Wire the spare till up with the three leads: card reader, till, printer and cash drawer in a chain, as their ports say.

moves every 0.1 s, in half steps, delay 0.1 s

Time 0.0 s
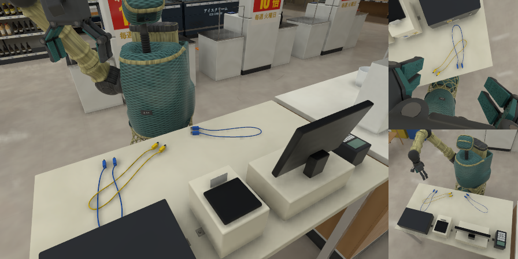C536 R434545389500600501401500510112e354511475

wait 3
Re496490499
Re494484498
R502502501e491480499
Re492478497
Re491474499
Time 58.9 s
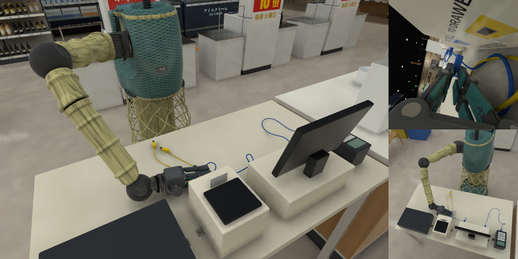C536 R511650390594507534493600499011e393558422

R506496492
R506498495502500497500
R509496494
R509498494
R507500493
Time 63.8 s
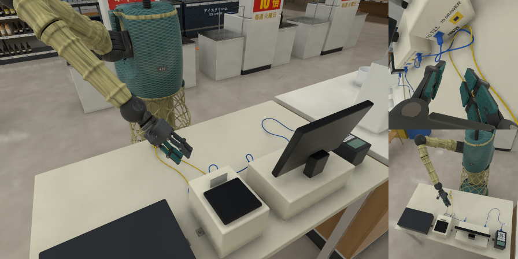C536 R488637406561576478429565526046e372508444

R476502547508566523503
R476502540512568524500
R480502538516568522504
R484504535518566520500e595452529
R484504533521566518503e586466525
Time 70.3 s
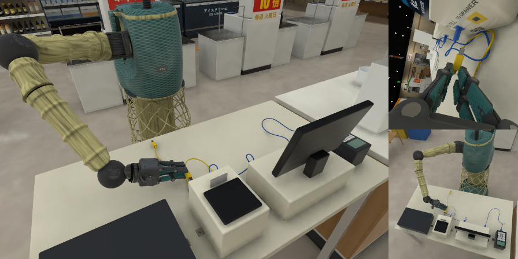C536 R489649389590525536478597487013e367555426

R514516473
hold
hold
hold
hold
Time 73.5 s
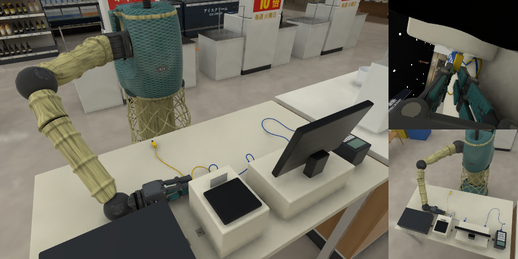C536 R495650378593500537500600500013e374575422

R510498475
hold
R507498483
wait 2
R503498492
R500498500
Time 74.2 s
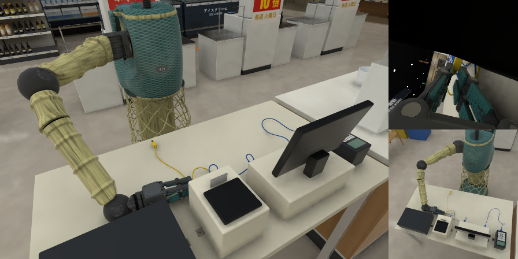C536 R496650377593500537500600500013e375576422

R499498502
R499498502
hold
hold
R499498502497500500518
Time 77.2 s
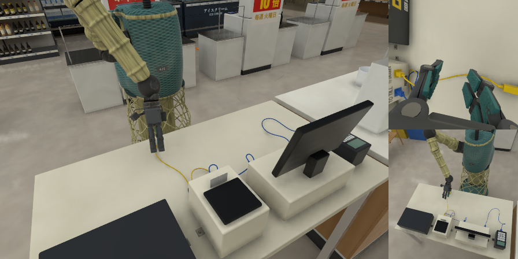C536 R463641421500590457487543590053e402486461

R493508537526570502505e516510492
R491508536527570497500
R494508532526570494503
R498508530526570492500
R497510528525570486500
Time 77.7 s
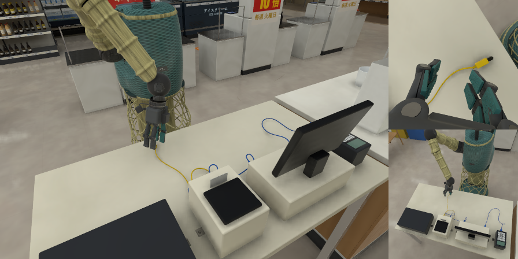C536 R460643431483598486548521585061e399490457

R498510526522568484500
R498508523520564482503
R500506520516554485500
R501506513512540487500
R501504506506522492500
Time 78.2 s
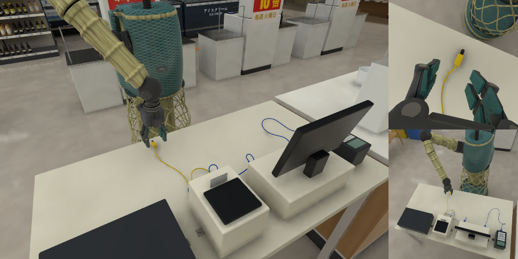C536 R459645437496600509587500549064e385496452

hold
R502498501
hold
hold
hold
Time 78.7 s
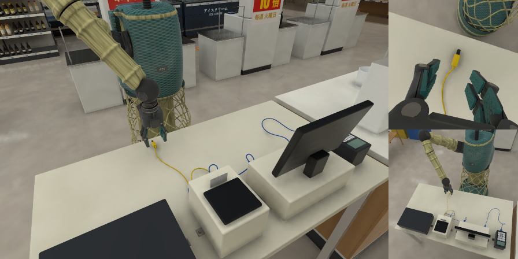C536 R459645437497600510589498546064e384497451

hold
R500500500
hold
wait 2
R500512500500500500481e514500498
R501524498500500500469e521506491
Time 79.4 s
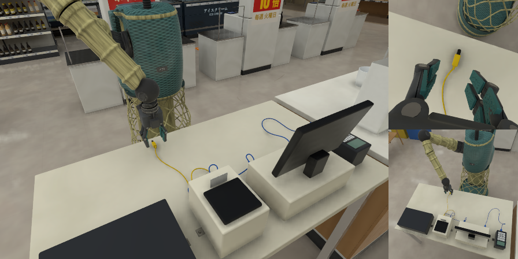C536 R459646437497600510589498546064e385497451

R503534500e522514486
R503536500
R499532502
R500524503498500499467
R502514504
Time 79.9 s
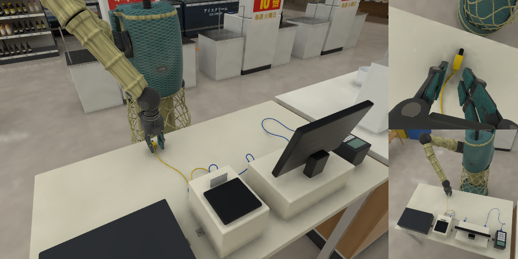C536 R459655437497600509589498546021e391501448

R503504502
hold
hold
R502478501500498500500
R500456497499492502500
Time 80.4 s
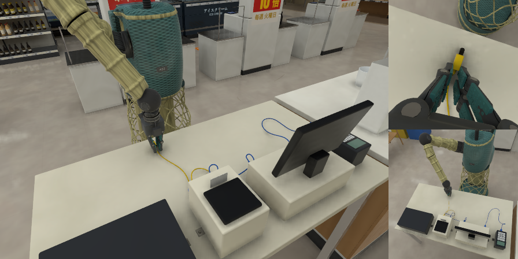C536 R460653437497600509588498547013e390500448

R493454485496470505500
R487466471494448508500
R485482462492436511500
R485492459487432511500e508494503
R485496459486430509500e510490507
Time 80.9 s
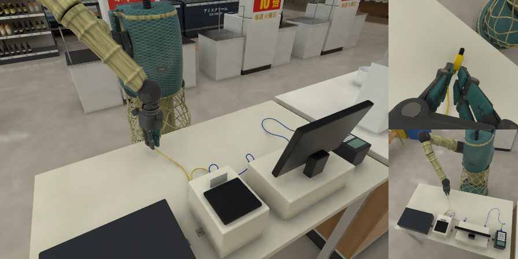C536 R456646429488599499557508582013e386498450

R485496459484430508500
R483496458482430504500
R483496455480430503500
R483496455480430500500
R486496455480430498500
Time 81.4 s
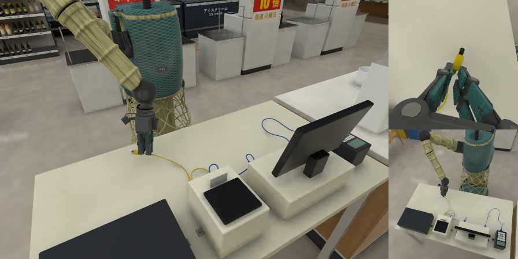C536 R452645417493597475494524597013e382496452

R484496451479432495500
R484496451479432492500
R484498451478432489500
R483498448478432486500
R483498445480434480500
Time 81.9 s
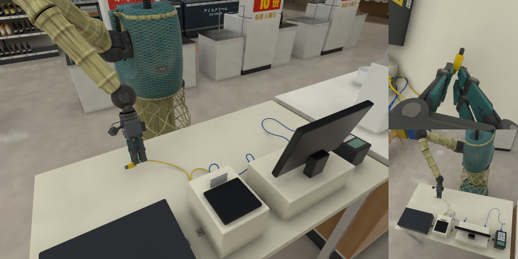C536 R448644404522589461441544567013e362500453

R484498444482434477500
R482498443483434473500
R484500441485436469500
R480500439487436466500
R480500436491438464500
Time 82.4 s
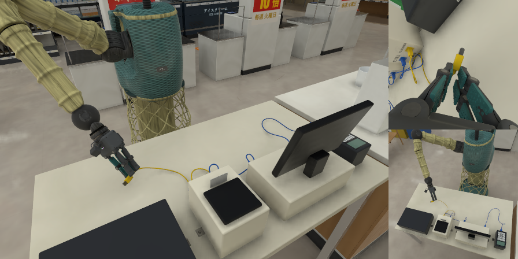C536 R443644388565572476429569516013e344512452

R481502434497440460500e468592459
R479502433501444458500e469614450
R475504435505452459500e494612446
R476504438507458460500e536596440
R484506441507462463500e570590435
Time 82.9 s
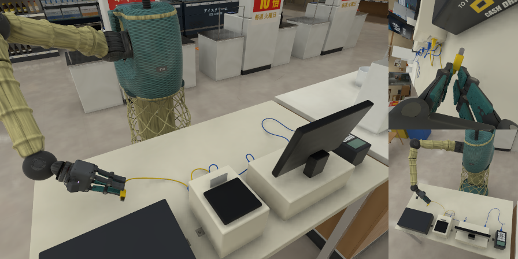C536 R437645371589543516458590487013e344537438

R492516443509468467500e589592436
R499528447510476473500e590600441
R507528456507486483500e558586461
R515524466
R512512484501502498500
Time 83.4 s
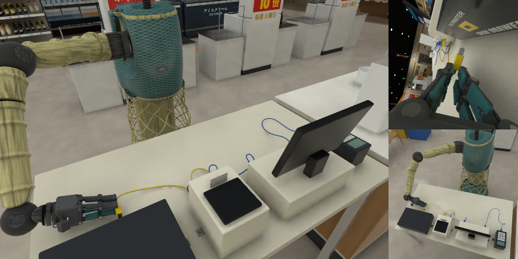C536 R436651357590524536479597487013e362559426

R508502496
hold
hold
R505498494505500489500
R507494487511500481500
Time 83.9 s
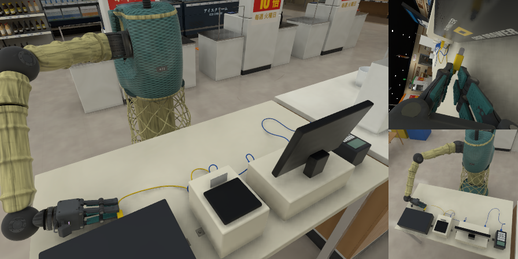C536 R437651356591521536482598488013e363562425

R506494485512502479500
R503494485510502480500
R504494488509502481500
R506494492508500486500
R507496493503500492500
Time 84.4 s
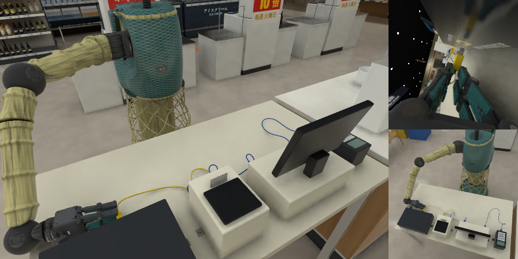C536 R438650352593502536498600498013e364574424

R508498496
R508498496
R509498494
R507498493
R506498492
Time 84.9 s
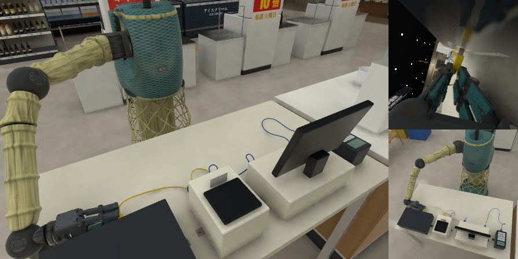C536 R440650351593501536499600498013e366576423

hold
hold
R502498497
hold
hold
R502498494
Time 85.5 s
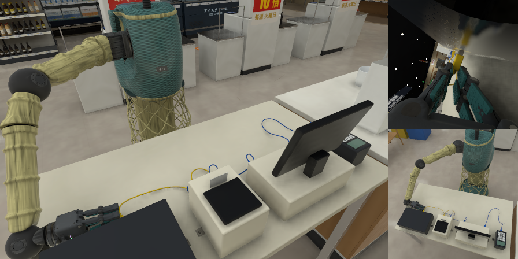C536 R440650350593501537499600498013e367577423

R503500490500504500500
R504500488
R504500488500504500500
R506500485
R507498483
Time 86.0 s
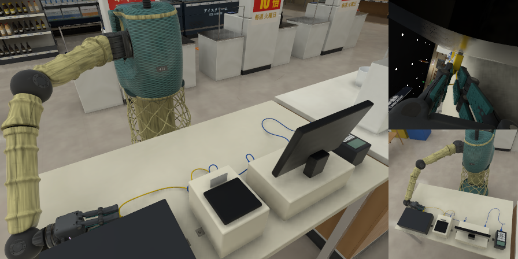C536 R440650349593501536500600498013e368579423

R509498481
R507498483
R509500481
hold
hold
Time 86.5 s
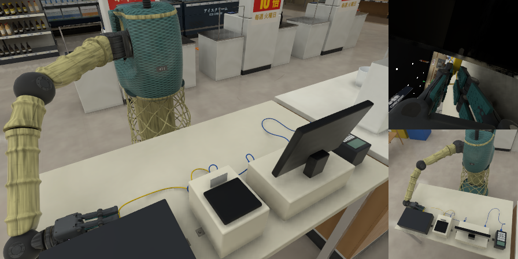C536 R441650348593501537500600498013e370580423

hold
R502500494
R499500502
R498500503
hold
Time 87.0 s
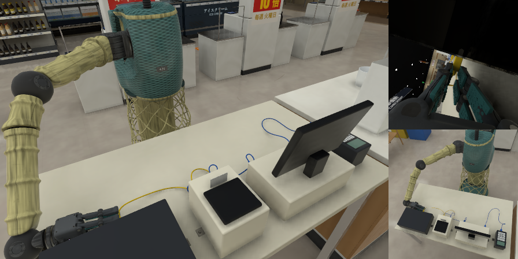C536 R441650348594501535500600498013e368578423

hold
R497500500500500500518
hold
hold
R502498501
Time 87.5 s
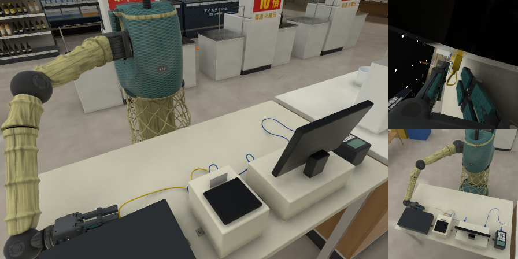C536 R440650348594501535500600498031e367578423

R496496499499500504500
R475494497496500512500
R459488495490500527500e474448508
R455478494481500546500e454414519
R460468501479500556500e443392530
